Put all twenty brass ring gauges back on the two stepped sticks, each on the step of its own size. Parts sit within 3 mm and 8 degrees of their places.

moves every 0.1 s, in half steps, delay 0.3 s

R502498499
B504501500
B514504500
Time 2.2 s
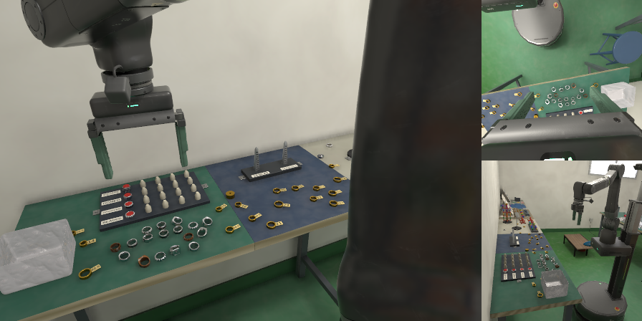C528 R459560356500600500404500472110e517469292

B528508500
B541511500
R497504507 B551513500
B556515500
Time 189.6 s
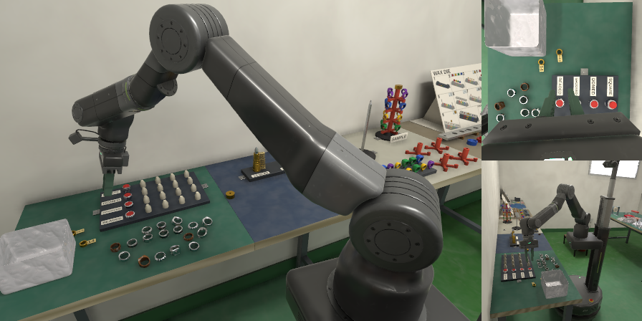C528 R399615421472595486453500588024e479511380

R457554471500500503500
R477542485
R493526493
R498516497
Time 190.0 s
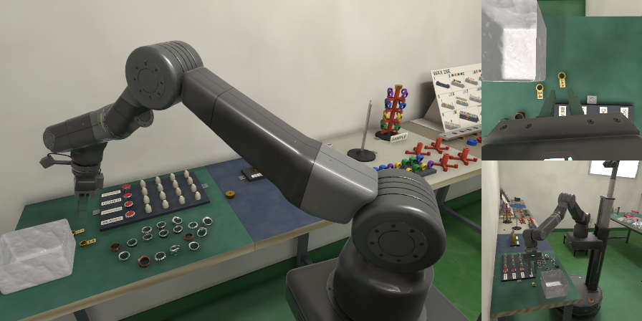C528 R384625413472595485453500588024e468524376

R502506499
hold
hold
hold
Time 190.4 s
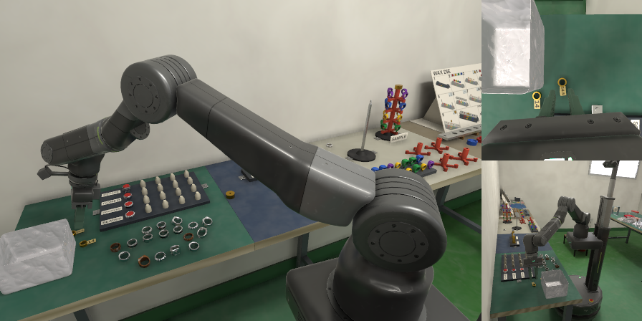C528 R381633411471595485453500588024e465530375

R503510500
R501522502
R501524502
R500516500500500500500
R502510499
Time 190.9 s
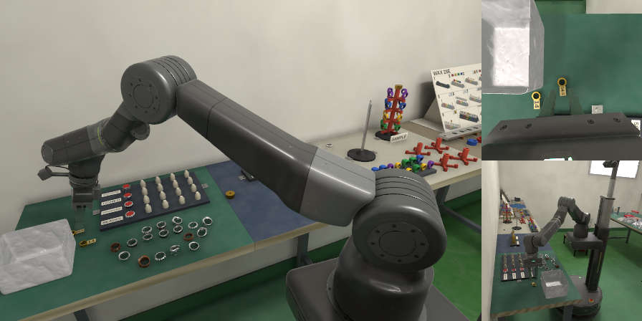C528 R381634411471594485453500588024e465531376

R502506499
hold
hold
R503496498500500500476
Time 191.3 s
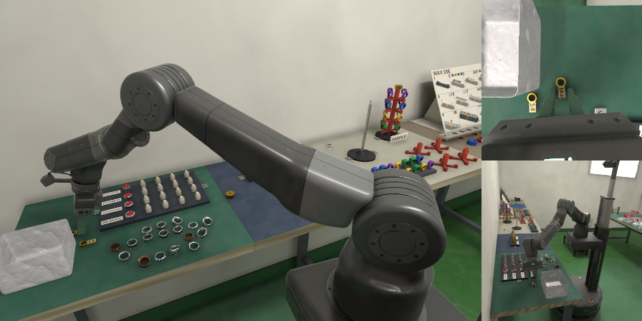C528 R380638412471595485453500588024e464534376

hold
R502498499
hold
hold
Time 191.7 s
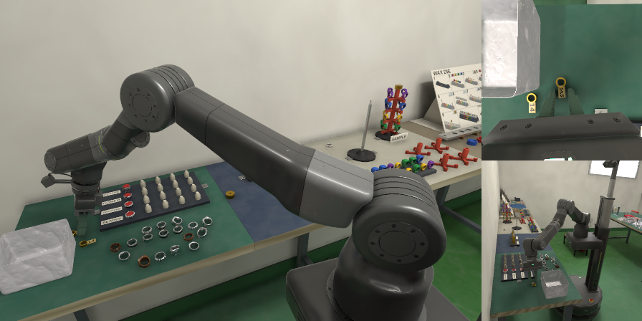C528 R380639412471595485453500588024e464534376

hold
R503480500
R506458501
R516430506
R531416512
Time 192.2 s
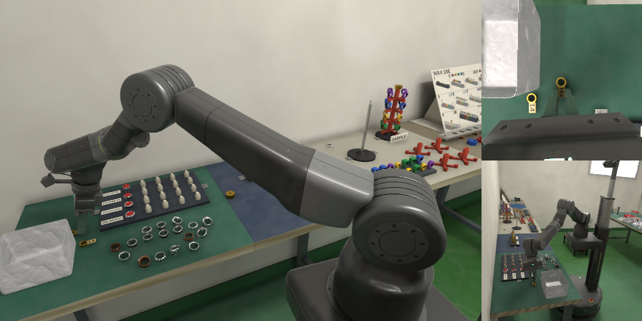C528 R380638412471595484453500588013e464534376

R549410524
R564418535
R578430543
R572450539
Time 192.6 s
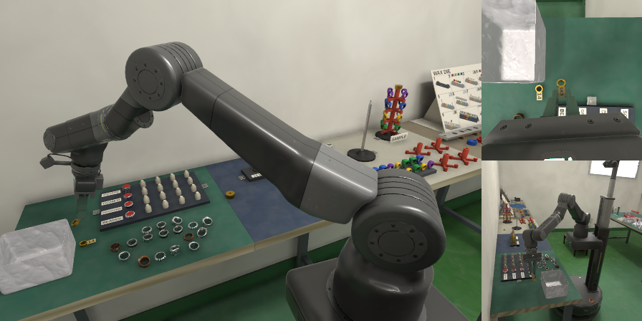C528 R385624414471595485453500588014e468525376

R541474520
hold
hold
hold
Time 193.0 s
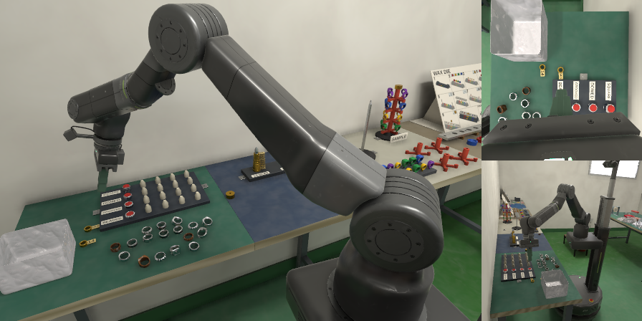C528 R399611422471594485453500588000e479511379

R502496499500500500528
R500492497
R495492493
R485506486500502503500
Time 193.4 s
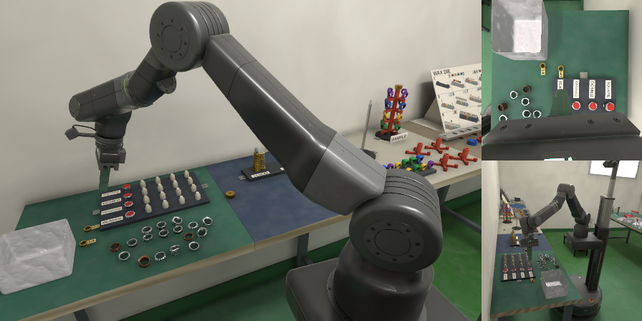C528 R399611422471595485453500588000e480510379

R474526481
R464548477500504503500
R459564473498504504500
R461570474498504504500
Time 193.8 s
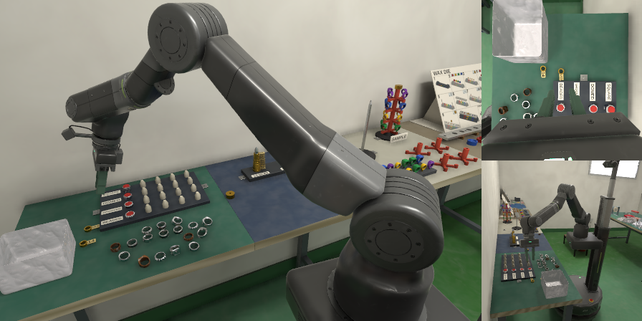C528 R397610421471594485453500589028e479510378

R468564479
R478548486
R487534489
R495518493
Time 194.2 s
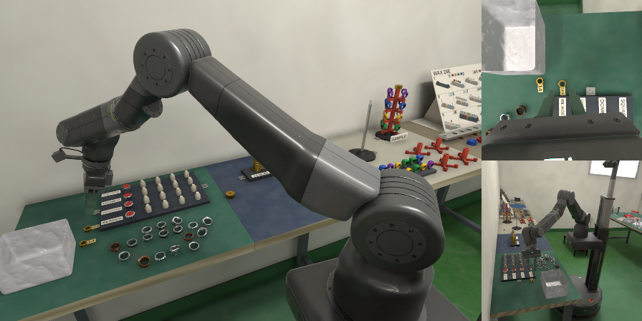C528 R388625415468594484456500590028e472520378

R499510496
hold
R502500499
hold
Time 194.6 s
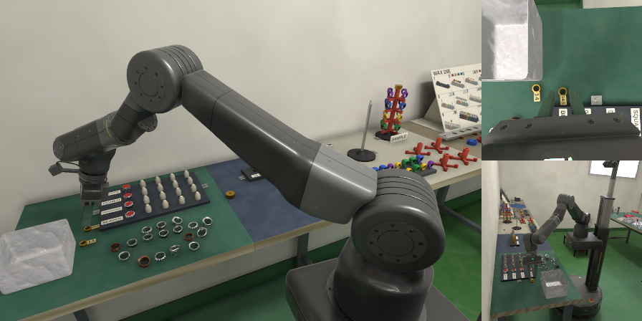C528 R385632413468593484456500590028e468526377

hold
R503510500500502500500
R503522500
R501524502501502502500
R500516500
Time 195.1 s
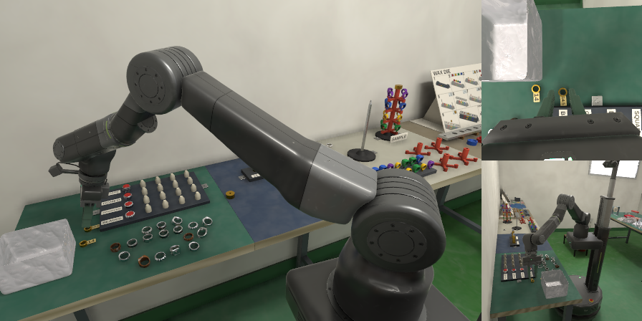C528 R385633413468593484456500590028e468527377

R502510499
R503506498
hold
hold
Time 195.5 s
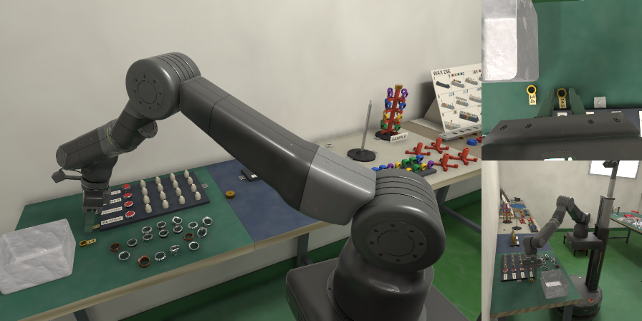C528 R385638414467593485457499590028e467529378

R502498499500500500472
hold
hold
hold
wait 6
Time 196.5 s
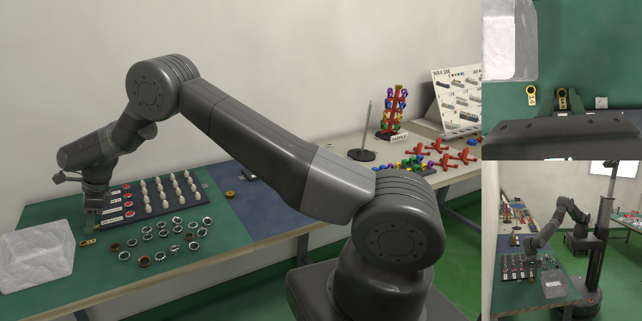C528 R385639414467593485457500590028e466530378

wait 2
R496482498
R491462494
R495434496
R507414503
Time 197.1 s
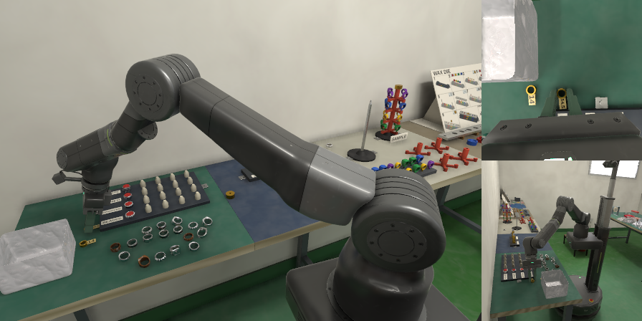C528 R385639414467593485457500590019e466530378

R532408517
R554414528
R571426538
R581440545
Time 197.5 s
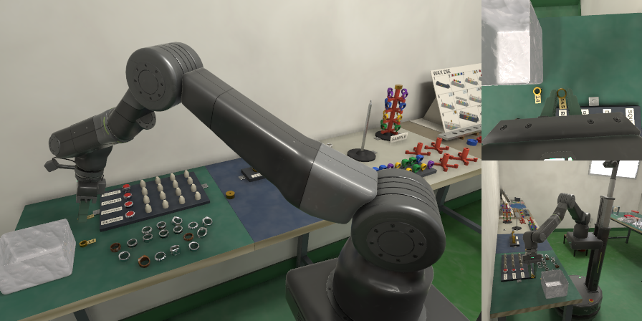C528 R384626413467593485457499590019e469523376

R588452547499502498500
R592460550
R595466550500502500500
R595472550
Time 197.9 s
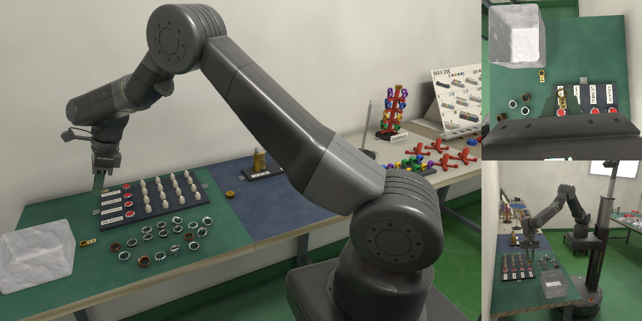C528 R398611421467593485457499590019e480509379

R596476552
R596480552499502498500
R596482552
R598484550
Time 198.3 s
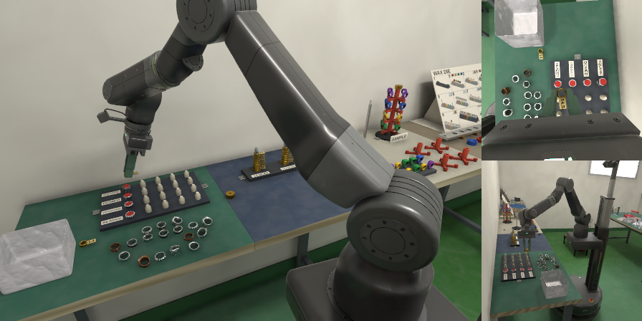C528 R415604431467593485459500591019e492500383

R599488552
R597490553502502499500
R597492553
R597492553
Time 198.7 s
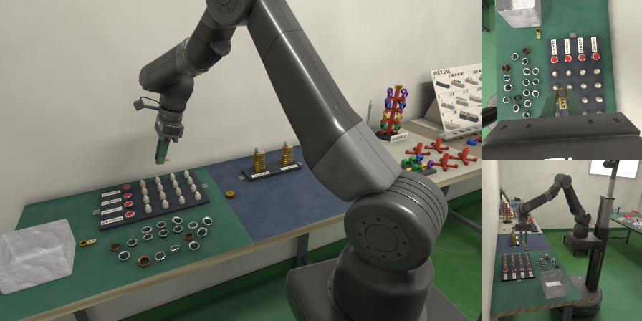C528 R438600443467593485460500591019e504494388

R599494552500500500500
R599496552
R599498552500502500500
R597498553
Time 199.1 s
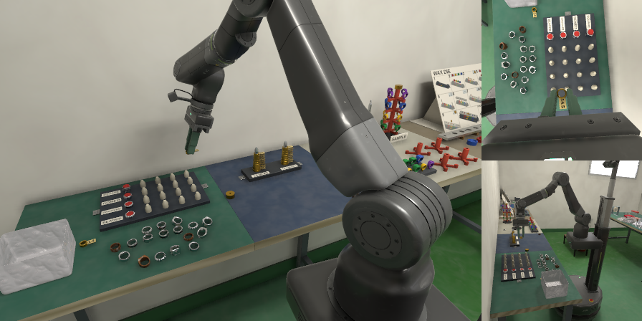C528 R457598453467593486460500592019e514492393

R596500552
R596502552
R597504553
R597504553
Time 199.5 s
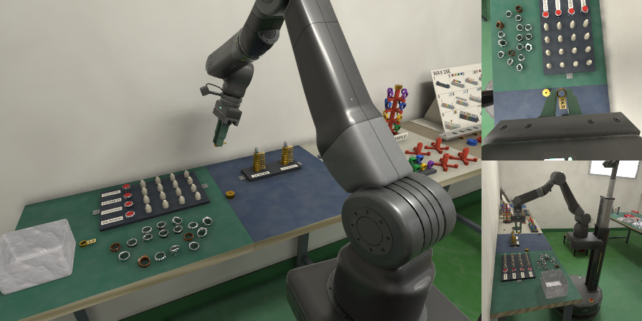C528 R481598466467593486461500592019e523492400

R596506552
R596508552
R595510553500502500500
R595514553
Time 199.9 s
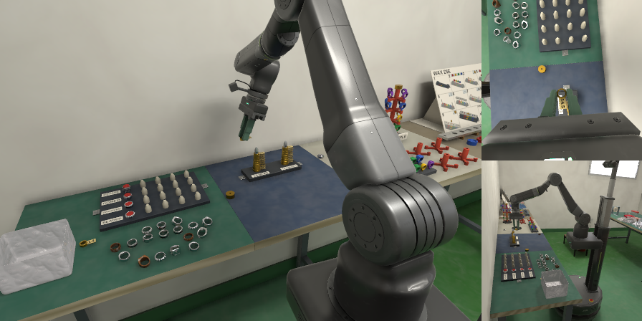C528 R501599478467593486461500592019e533495407

R592516550
R584520545
R567522535502500499500
R547522525
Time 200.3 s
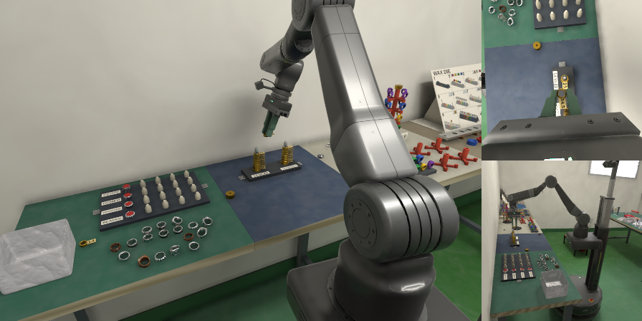C528 R522601489466593486462500592019e542501416

R527516513
R511512505
R502506499
hold
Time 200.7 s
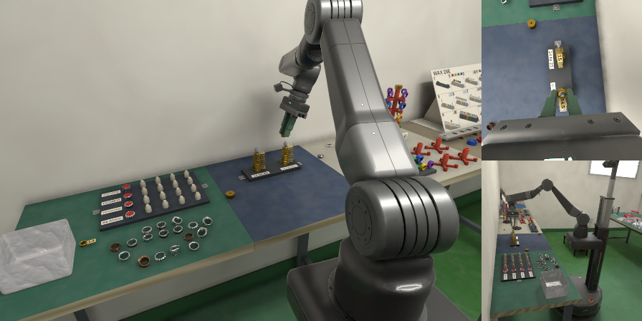C528 R536606497467593486462500592019e549508423

hold
hold
hold
hold
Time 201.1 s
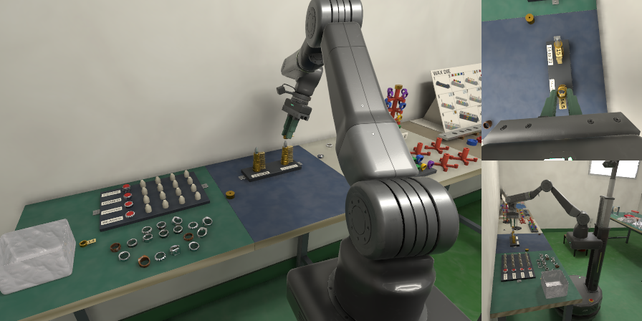C528 R539608498467593486462500592019e550509424

R498498497
R496498498
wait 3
R508506494
R513516493
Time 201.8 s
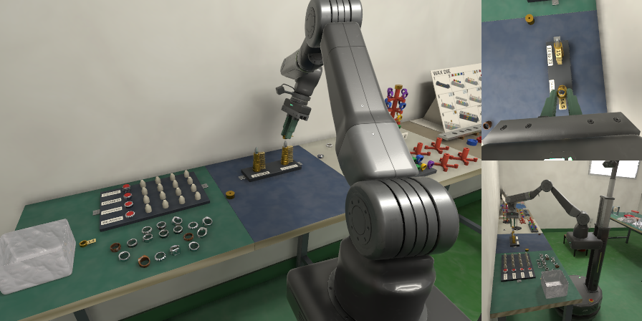C528 R538608498467593486462500592019e549509424

R511528495
R503534498
R499530498
R499526496
R501524494
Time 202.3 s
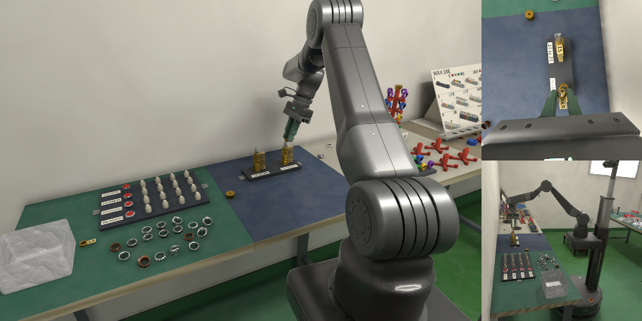C528 R540611498467593487462500592019e550510425

R501522494498500497511
hold
hold
hold
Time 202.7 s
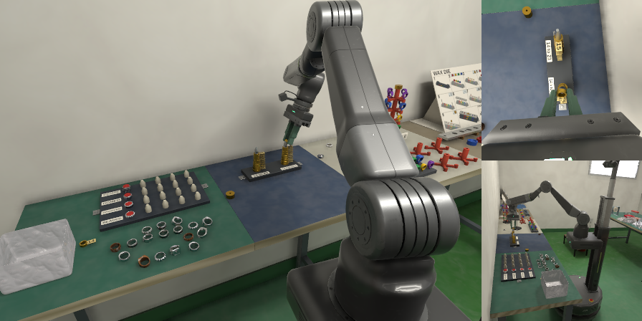C528 R540614498466593488462498592019e551512426

hold
R499496496
hold
hold
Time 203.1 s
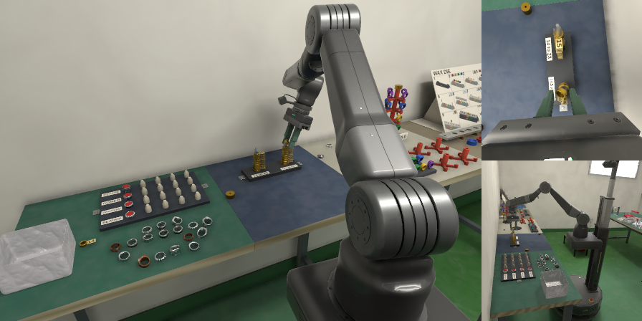C528 R540617498467593486462500592030e550513427

hold
R499496498502506503504
R499494498506514508500
R500492497508518511500
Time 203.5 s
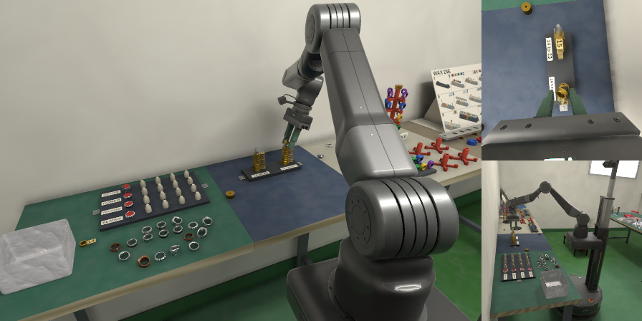C528 R540617498467593486462500592030e550512427

R500492497508522514500
R499492498509524516500
R499492498509526516500
R499490498510526515500
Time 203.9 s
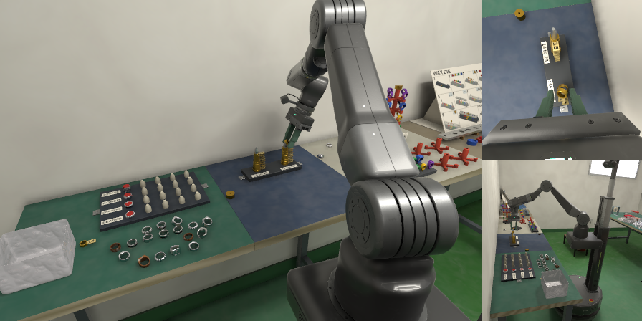C528 R540616498462592492470495595030e552510425

R499492498510526517500
R499492498510526517500
R500492497509524513500
R500492497507520510500
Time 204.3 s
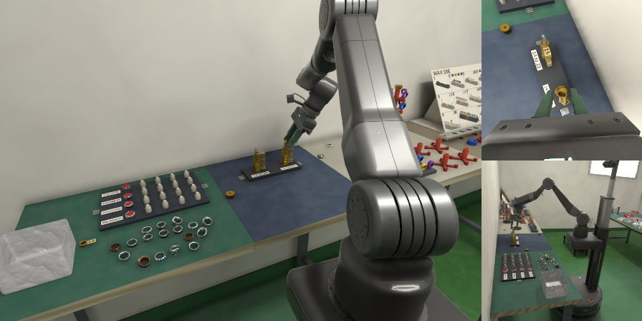C528 R540615498450586509492485599034e556505421

R498494497506514508500
R499498498503508505500
hold
hold
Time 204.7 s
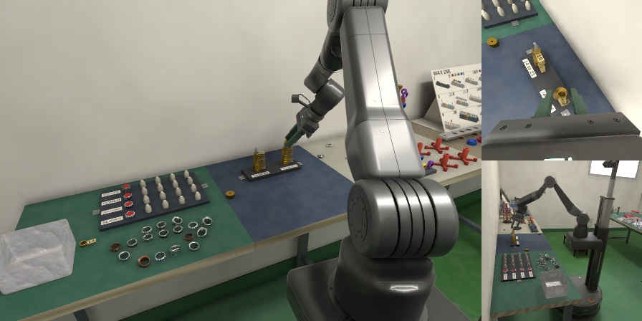C528 R540613498445580523510479597034e559501418

hold
R499498498498498501500
R496498498500498503466
R496500498501498502500
hold
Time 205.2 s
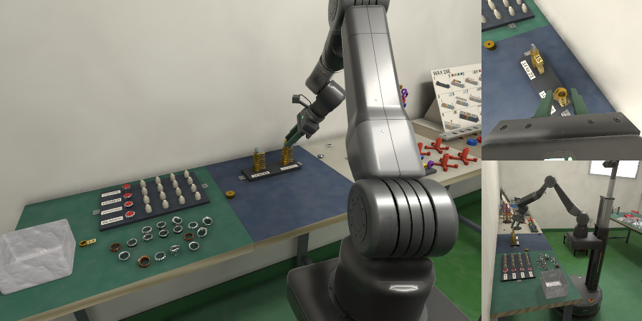C528 R540613498444579525512478597034e559500417

hold
R500498497
hold
hold
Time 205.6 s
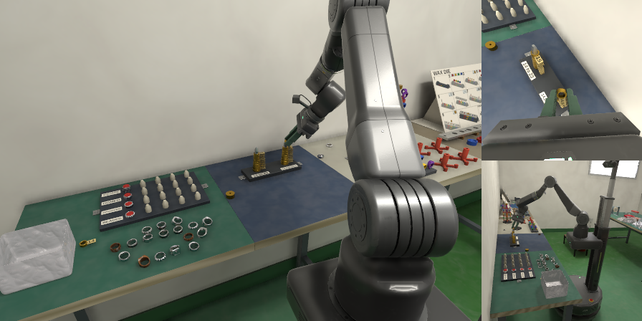C528 R540613498443579524511478597019e559501418

R500494497499500498500
R502490499498498494500
R500488500500496486500
R499490498498492477500
R498492497499488471500
R500492497498486470500
R499492498498486467500
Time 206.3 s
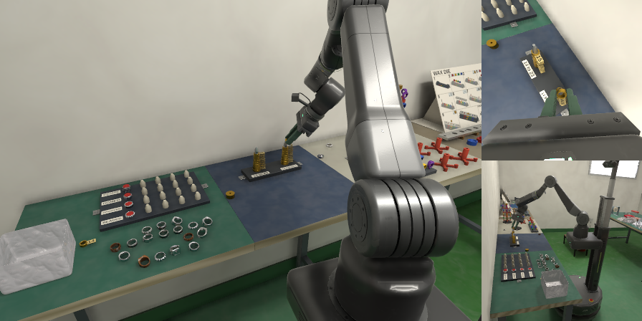C528 R540612498447582523509479597019e558500417

R499492498497486465500
R496492498499486464500
R496494498499486464500
R496494498498486462500
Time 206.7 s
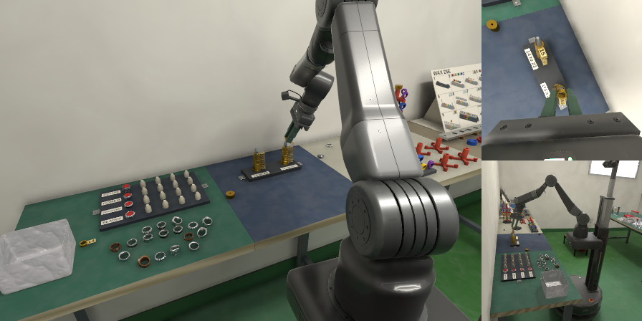C528 R540611498464592516495480598019e551498415

R497494500498486462500
R496496498497486465500
R498498497498486467500
R499498498498486470500
